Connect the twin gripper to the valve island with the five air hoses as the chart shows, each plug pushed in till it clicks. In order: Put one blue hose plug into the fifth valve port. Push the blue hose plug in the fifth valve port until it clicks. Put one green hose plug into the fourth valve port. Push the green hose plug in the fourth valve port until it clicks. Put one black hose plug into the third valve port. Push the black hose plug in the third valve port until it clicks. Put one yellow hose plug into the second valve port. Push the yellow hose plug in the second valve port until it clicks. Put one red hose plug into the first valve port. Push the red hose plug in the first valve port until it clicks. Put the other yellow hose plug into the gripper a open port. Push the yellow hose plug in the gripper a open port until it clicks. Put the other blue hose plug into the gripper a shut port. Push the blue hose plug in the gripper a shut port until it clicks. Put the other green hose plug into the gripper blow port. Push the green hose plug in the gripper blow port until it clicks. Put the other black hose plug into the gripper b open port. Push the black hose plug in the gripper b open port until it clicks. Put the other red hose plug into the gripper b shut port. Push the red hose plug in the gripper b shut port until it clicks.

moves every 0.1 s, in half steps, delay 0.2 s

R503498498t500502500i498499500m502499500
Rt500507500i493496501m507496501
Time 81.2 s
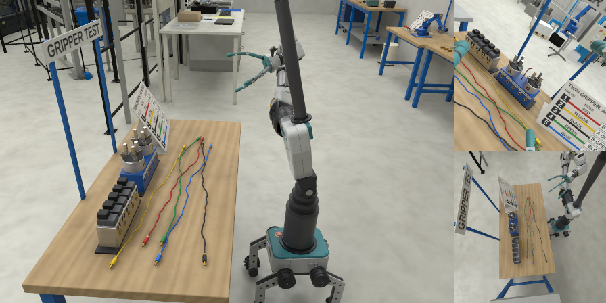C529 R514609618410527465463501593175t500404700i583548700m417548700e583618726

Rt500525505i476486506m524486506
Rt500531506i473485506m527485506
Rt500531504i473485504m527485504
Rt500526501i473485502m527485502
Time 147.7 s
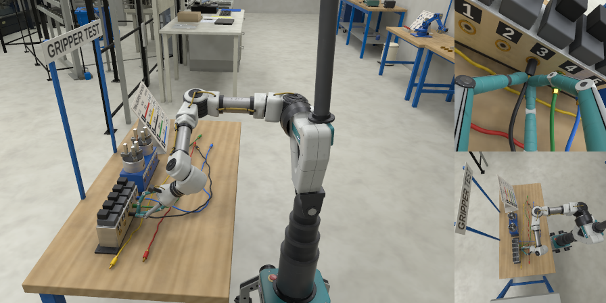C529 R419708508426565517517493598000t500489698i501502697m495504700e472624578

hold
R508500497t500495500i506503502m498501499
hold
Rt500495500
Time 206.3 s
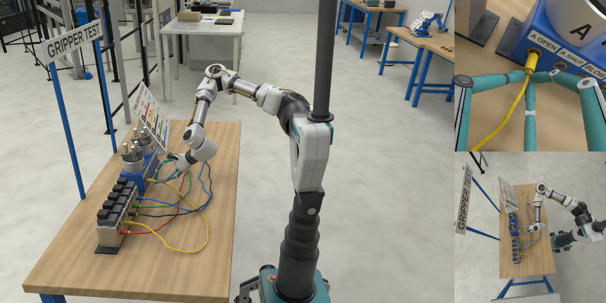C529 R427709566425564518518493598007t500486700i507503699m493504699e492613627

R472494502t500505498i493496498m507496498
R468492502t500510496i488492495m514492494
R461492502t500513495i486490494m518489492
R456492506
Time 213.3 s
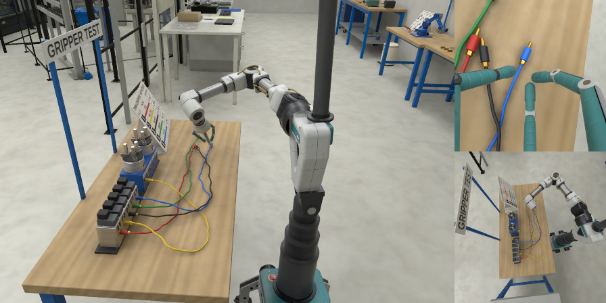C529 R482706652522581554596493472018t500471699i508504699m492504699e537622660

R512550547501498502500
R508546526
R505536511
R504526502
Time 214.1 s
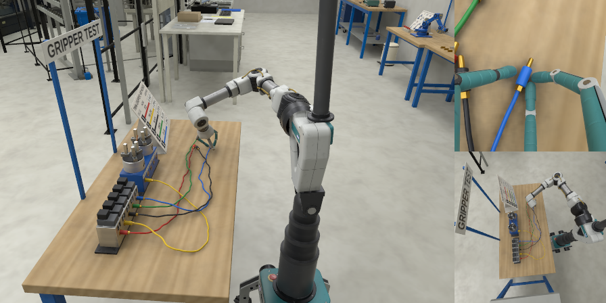C529 R485720664521581555596494473017t500472699i508504699m494504699e543626662

R503502498m496500502
Rt500497501m495499502
Rt500505500i496498500m503497500
hold
Ri495498500m503498500
Rt500506500i496498500
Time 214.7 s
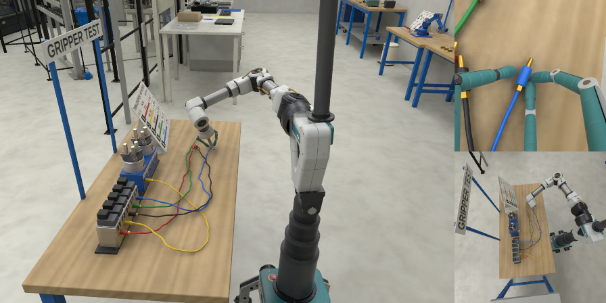C529 R485719664521581555596494473016t500472700i507504700m495503699e543626662

hold
Rt500506500
Rt500509497i486493494m512494495
Rt500526490i466481480m532482482
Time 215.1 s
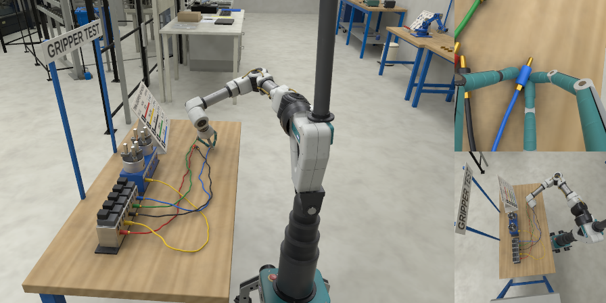C529 R485720664520581555596494473010t500476700i506502701m496502700e543626662

Rt500541481i450472463m548472465
Rt500543480i446470458m552470460
Rm551470460
hold
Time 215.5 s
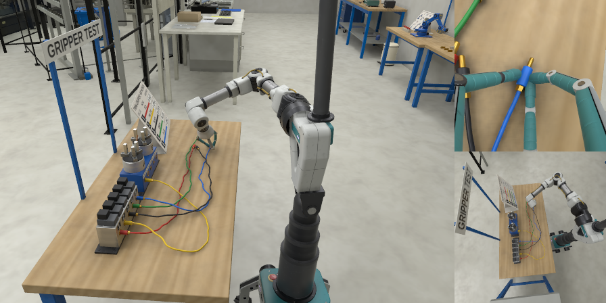C529 R485720664521581555596494473005t500480698i504501700m497502699e543626662

hold
R505484497499498498500
R505466497500496500500
R502438496500490500500t500537484i450471463m548471464
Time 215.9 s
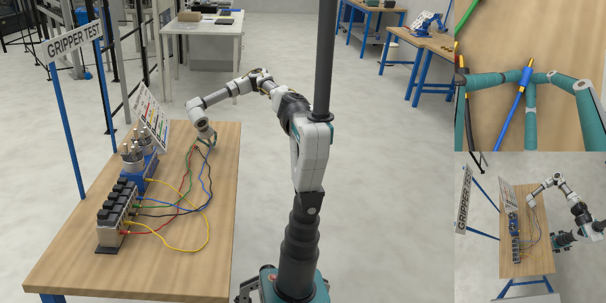C529 R485720664521581555596494473004t500482697i504502700m498502699e543626662

R496418493500486500500t500530488i457476471m540476472
R479412487500480500500t500528490i460477474m538477475
R461422481500474500500
R437446470502466499500
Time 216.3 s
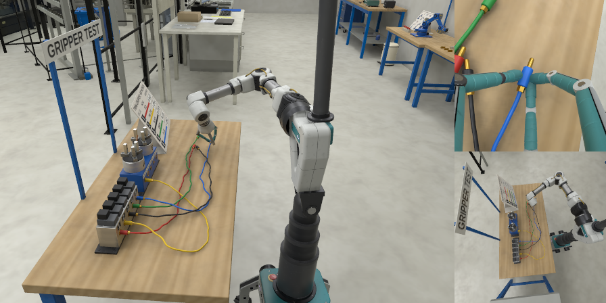C529 R484708663517581556598494480005t500481697i504502700m497503699e548625663

R417468462503460501500t500528489
R406486452503454501500
R406494445501454502500e440474482
R415496434500452500500e445472482
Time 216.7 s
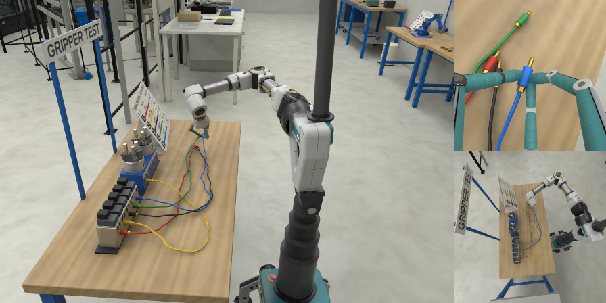C529 R472702659506581558600493499005t500481697i504502700m497503699e544624662

R426496424499452503500e451472480
R442498413501452502500e460484483
R455498407499454503500t500530488i457476471m540476472
R470498397498454501500i458476472m539476473
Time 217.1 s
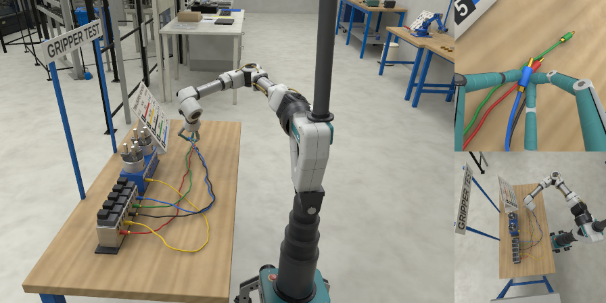C529 R457702648490581558596494526005t500481697i504502700m498503699e534619658

R477498390498454501500i457476471m540476473
R481498385500452500500t500534485i453473466m545473468
R482498382500452500500t500539483i449471461m549471463e460490476
R482498382498454501500t500540481i447470458m551469460e459486474
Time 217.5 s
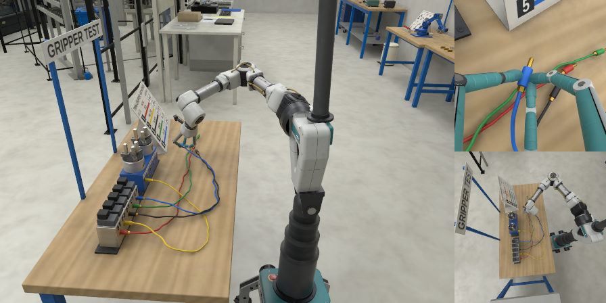C529 R450702631474581553586494551005t500481697i504502700m498503699e527617655

R482498382498454501500
R482500382498454501500
R481498381501452502500t500539482m550469460
R481498381501454502500
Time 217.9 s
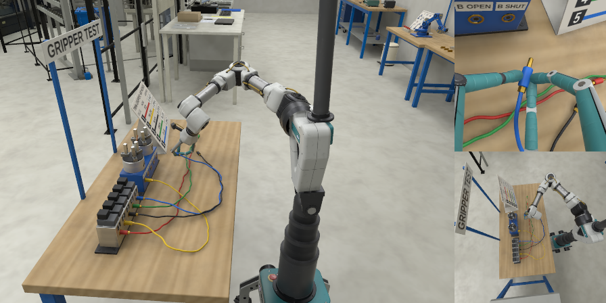C529 R445702610460580544569494573004t500482697i504502700m498503699e519615651

R480498383500454500500t500536484i449471462m547470464e454486463
R475500401498456501500t500529489i457476471m540475473
R472506422498458501500
R461516444498464501500t500528489i458476472m539475473
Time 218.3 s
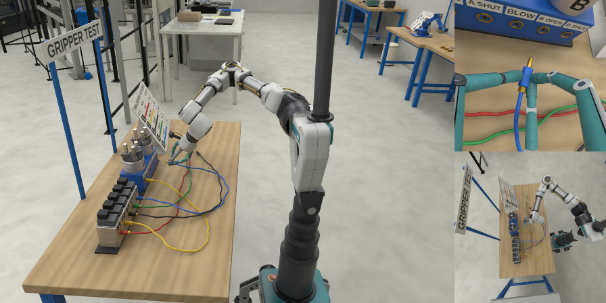C529 R440702590450580532546494588005t500482697i504502700m498503699e510613644

R451526463500470500500t500527490i459477474m537476475
R450528478500478500500
R459524489500482500500
R476512497
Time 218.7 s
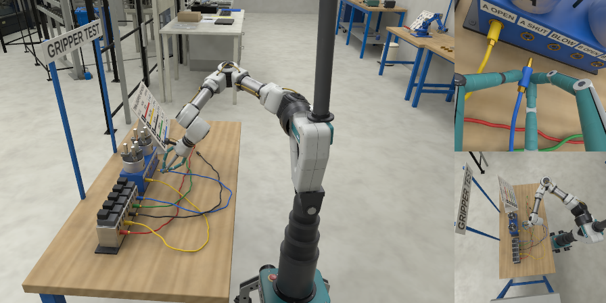C529 R433705580444580521528494596005t500482697i504502700m498503699e506613641

hold
hold
hold
hold
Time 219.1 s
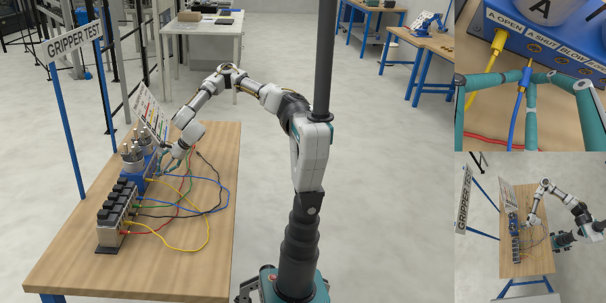C529 R428708579443580518522494597005t500482697i504502700m498503699e505615640

R490498499500498500500
R479498502500496500500
R475498502
R478498500500496500500
R480498499
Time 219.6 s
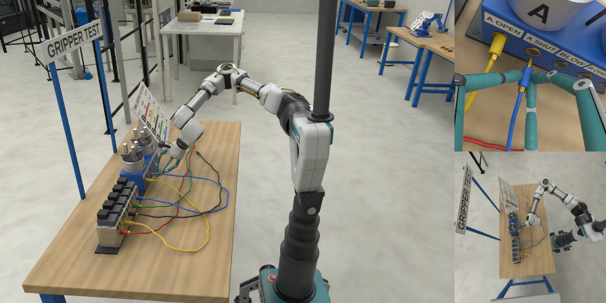C529 R426708579443580517520494598005t500482697i504502700m498503699e505615640

R483496499
R481496501
R481496501
Rt500532487i455474468m543474470
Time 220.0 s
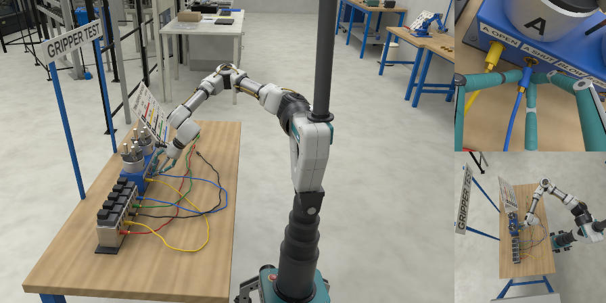C529 R423708580443580516519494598005t500482697i504502700m498503699e504615640

Rt500536485i451472464m547471465
Rt500540482i447469458m551469460
hold
hold
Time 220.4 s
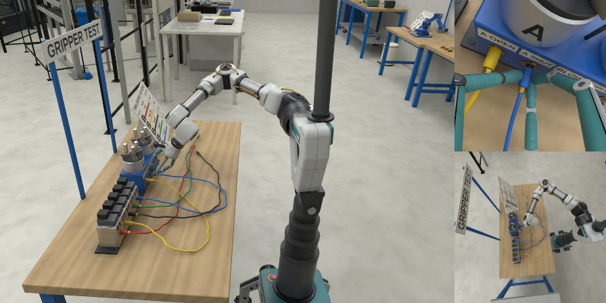C529 R421708580443580516519494598005t500482697i504502700m498503699e504615639

Rt500488500i504502499m495501500
Rt500483500i504502500
Rt500483500
Rt500492501m498501501
Rt500505501
